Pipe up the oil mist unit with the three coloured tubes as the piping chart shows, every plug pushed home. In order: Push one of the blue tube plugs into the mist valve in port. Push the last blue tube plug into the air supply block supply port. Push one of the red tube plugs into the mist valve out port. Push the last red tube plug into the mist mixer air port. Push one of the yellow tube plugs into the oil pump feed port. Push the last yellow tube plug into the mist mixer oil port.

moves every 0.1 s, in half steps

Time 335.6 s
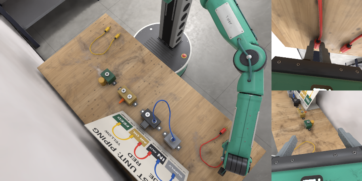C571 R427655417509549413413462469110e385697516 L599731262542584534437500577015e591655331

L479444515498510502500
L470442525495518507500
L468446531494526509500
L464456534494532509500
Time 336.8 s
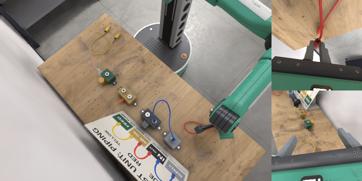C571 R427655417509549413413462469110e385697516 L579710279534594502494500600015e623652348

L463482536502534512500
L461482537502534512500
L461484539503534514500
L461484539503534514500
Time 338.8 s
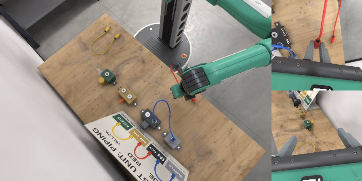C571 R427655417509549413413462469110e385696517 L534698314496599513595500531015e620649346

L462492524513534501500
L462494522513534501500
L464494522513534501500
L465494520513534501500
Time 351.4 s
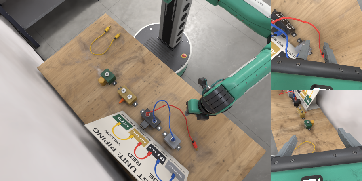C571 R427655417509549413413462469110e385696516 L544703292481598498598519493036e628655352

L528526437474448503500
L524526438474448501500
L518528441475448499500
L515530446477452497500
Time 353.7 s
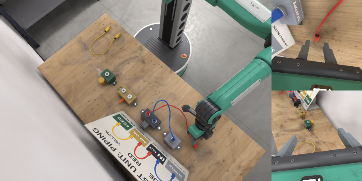C571 R427655417509549413413462469110e385696516 L552722265498591459584524548036e623653348

L501528485
L501530487498498498500
L500526490
L500522492
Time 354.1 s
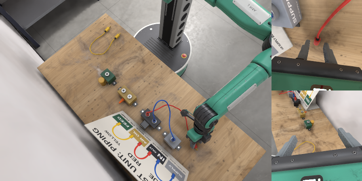C571 R427655417509549413413462469110e385696516 L552729261499591458584523549036e619653345

L501514494
L501506496
L500502500
hold
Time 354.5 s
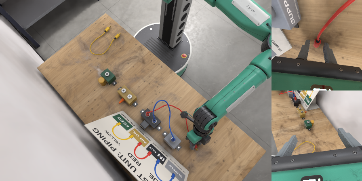C571 R427655417509549413413462469110e385696516 L552731260499591458584524549036e618653344

hold
hold
L501496504498500500464
hold
L500496502500500500500
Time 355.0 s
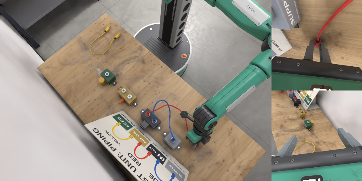C571 R427655417509549413413462469110e385696516 L552731261499590457584524549015e618653344

hold
hold
hold
L497484515
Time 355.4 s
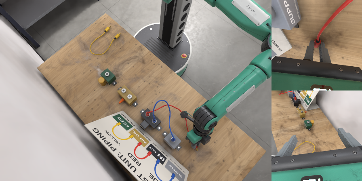C571 R427655417509549413413462469110e385696516 L552731260499591458584524549015e618653344

L494470528
L488460548
L483458567502498502500
L477460585511494504500
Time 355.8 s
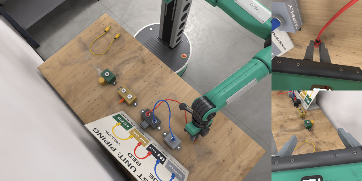C571 R427655417509549413413462469110e385696516 L549724270499591458584524549015e623654348

L473466596518490506500
L467468603523486512500
L463472604527482513500
L458474603530482514500
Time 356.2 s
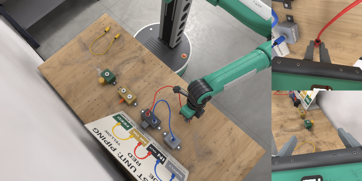C571 R427655417509549413413462469110e385696516 L543717291496596472576521561015e627655351

L454474602528482517500
L449476599526482519500
L446478593526482519500
L442480586527480521500
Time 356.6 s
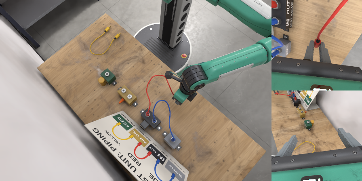C571 R427655417509549413413462469110e385696516 L532712312486598490564517575015e627655351

L439482578525480523500
L436482567523480524500
L434482557521480524500
L432484547519482525500
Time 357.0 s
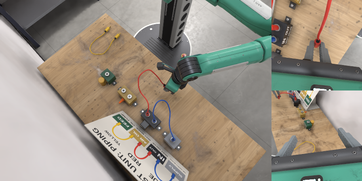C571 R427655417509549413413462469110e385696516 L519709326470595503549513586015e625654350

L432486537519480525500
L434488524518480527500e481488486
Re501498506 L433488514516480527500e481486486
Re501504496 L436490505516480527500
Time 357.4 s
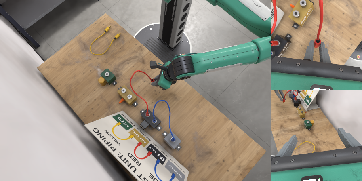C571 R426655417509549413413462470110e385696517 L504706332452587510534508594015e621652347

L436492497514480528500
L440496488512478528500
L443496481510478529500
L446498479508478529500e479494488
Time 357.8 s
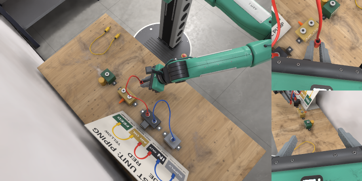C571 R427655417509549413413462469110e385697516 L491706329434574509517504598015e617652344

L451500473508478529500e477494487
L457504470505480525500e474496485
L461508471504484520500
L470510476503490514500
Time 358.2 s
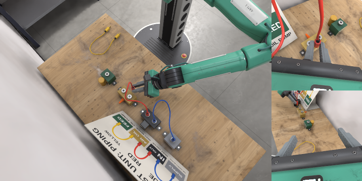C571 R427655417509549413413462470110e385697516 L482707324422562502504501600015e613651341

L479510480
L490506490498498502500
hold
hold
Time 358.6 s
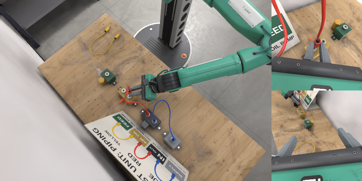C571 R426655417509549413413462469110e385697516 L478709320419558500500501600015e610651339

hold
L500498502
hold
L500498502
hold
L500498502
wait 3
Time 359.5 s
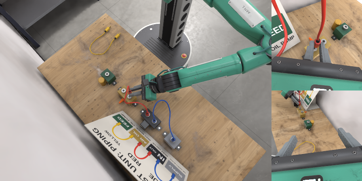C571 R427655417509549413413462469110e385697516 L478709320419558500500501600015e610651339

L496506499501500496500
L491514496502498489500
L491516498
L496514501
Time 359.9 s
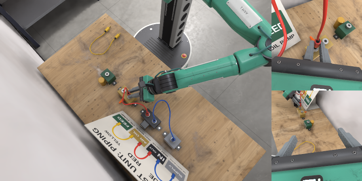C571 R426655417509549413413462470110e385697516 L476712319422562500500500600015e607650338

L500512502500500500500
L500508502
L500510502
L500512502
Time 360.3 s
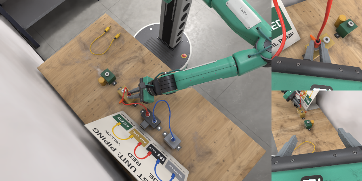C571 R427655417509549413413462469110e385697516 L476715319422562500500499600015e606650337

L500514502
L500518502
L500520502
L500520502
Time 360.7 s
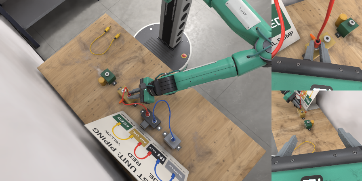C571 R427655418509548413413462470110e385697516 L476717319421561500499500600015e606651337

L498520502
L498520502
hold
L500512502501500496500
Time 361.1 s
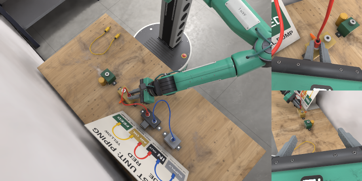C571 R427655417509548413413462470110e385697516 L476718319421561500499500600015e605651337

L500506502
L500502502
L500498502
L500496502
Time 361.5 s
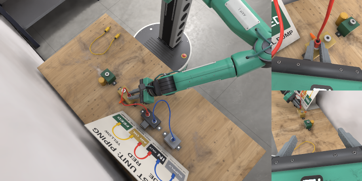C571 R426655417509549413413462470110e385697516 L476718319422562500500499600015e605651337

hold
hold
L500496502500500500521
hold
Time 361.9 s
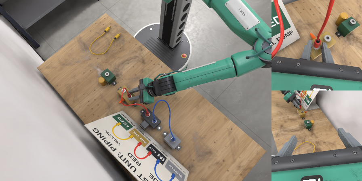C571 R426655417509549413413462469110e385697516 L476718319422563500500499600035e605651337

hold
hold
L510498508
L525500513
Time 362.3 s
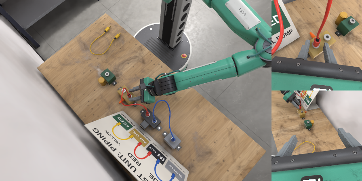C571 R426655417509549413413462469110e385697516 L478718319422563500500499600036e606651337

L535504521489506496500
L535510529472518492500
L525512533456532485500
L512512530446542477500
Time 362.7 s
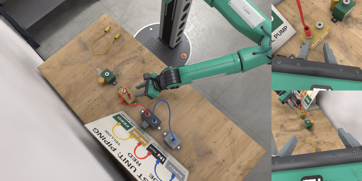C571 R427655417509549413413462469110e385697516 L484720325427569497518523596036e612652340

L503508526441548474500
L499506525443552473500
L497506525445556473500
L494504528449558472500
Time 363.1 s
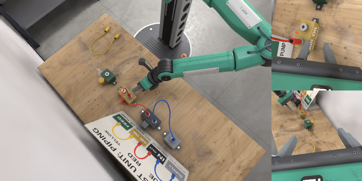C571 R426655417509549413413462469110e385697516 L484722330439579493554549568036e607650337

L492504530453560469500
L490504531457562468500e440472476
L488504531461564469500e434468477
L487504533463568469500e430468478
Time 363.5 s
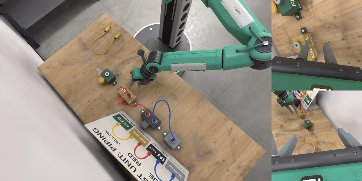C571 R426655417509549413413462470110e385697516 L481723337456589490589545509036e595645333

L485504538469570468500
L485500538473570469500e427484483
L484500538477574470500e430490486
L480500541482574471500
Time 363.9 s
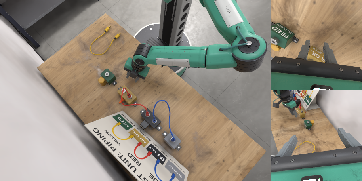C571 R427655417509549413413462469110e385697516 L478724345473596492585520452036e580640329

L478500543486576470500
L478496543488576472500
L479496545492578473500e416476499
L477496546499578474500e418478501
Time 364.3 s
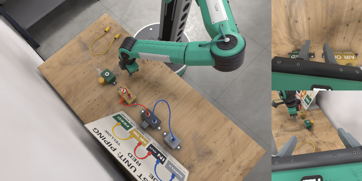C571 R426655417509549413413462470110e385697516 L473724353488599495552502415036e563635328

L475496546503578477500e419486505
L475496548508580478500
L476494550512580481500
L476492550515580483500
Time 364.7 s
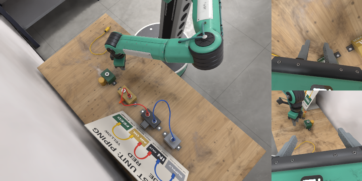C571 R426655417509549413413462470110e385696516 L467723365506600504487505401036e546633330

L476492550518578486500
L474492550522578489500
L476492550527578490500e439520513
L476492550531578493500e445526512
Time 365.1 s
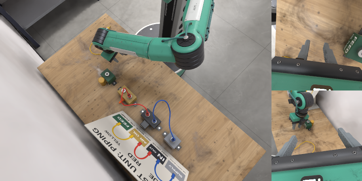C571 R426655417509548413413462470110e385697516 L461721376520597515435524428036e533637332

L476490550534576497500e451534510
L478492550535574501500e453536512
L480492549540574504500e454538514
L481492547542570505500
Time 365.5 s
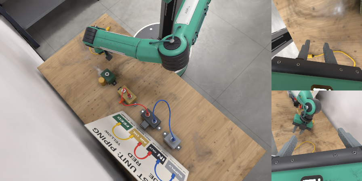C571 R426655417509548413413462470110e385697516 L456720387531591528408536483036e523644335

L481492545543568511500
L481492545546568515500
L483494546548566516500
L484494550549564520500
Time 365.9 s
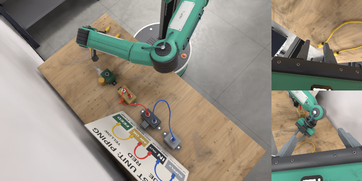C571 R426655417509548413413462470110e385697516 L452718396538584540409524535036e516655337

L486498552545554519500
L488502558534538517500
L493506553521522512500e479522515
L502510540e482512512
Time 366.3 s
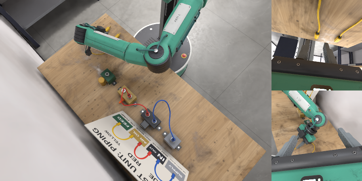C571 R426655417509548413413462470110e385696516 L449719408541577549424500565036e510663341

L506510521
L504506509500500500500
L502500502
hold
hold
